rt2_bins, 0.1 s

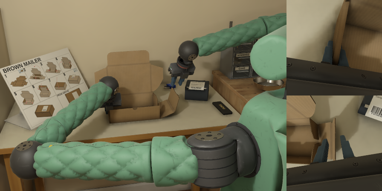R 749 -37 144, 49 -1 -87, -7 -100 -3, 30. L 838 279 27, 55 -15 -82, -26 -97 0, 9. Camera -534 713 698, 84 -38 -38, -42 -91 -2

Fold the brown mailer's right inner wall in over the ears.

0 128 123 118 142 118 115 193 128 128 128 128 128 128 235
